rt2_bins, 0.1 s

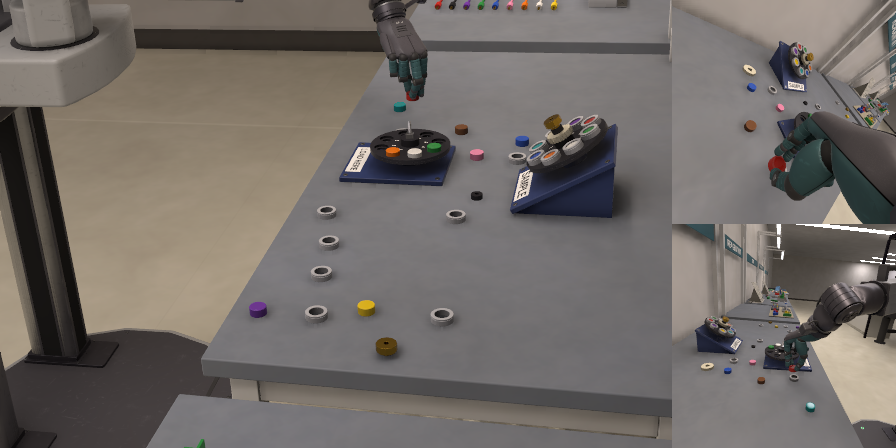R 687 170 82, 0 0 -100, 56 -83 0, 17, tips 15 32 122, 23 63 123, 7 64 123, -8 30 73, -17 31 65. Base. Camera 1009 -1846 831, -21 87 -45, 98 20 -7

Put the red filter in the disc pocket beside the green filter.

0 137 107 129 128 128 144 249 128 128 128 128 128 128 128 128 128 128 128 128 128 128 128 128 128 128
